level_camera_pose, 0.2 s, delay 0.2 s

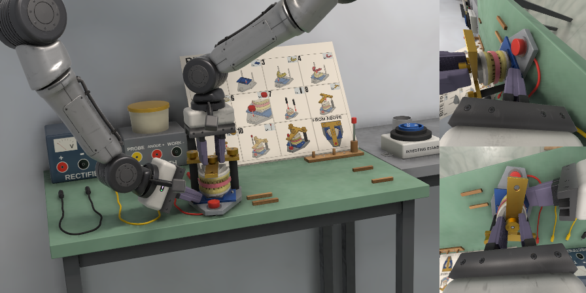R -41 383 1340, 0 100 0, -97 0 -25, 24. L -85 456 1312, 76 48 43, -41 88 -24, 0. Base. Camera 1337, -2 26 96, 100 6 0
R490596585500600500403500475024 L479614578576548543459588476000 B500500500

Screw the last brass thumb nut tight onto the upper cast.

R490596585500600500424500565039 L479615578576549543458587475000
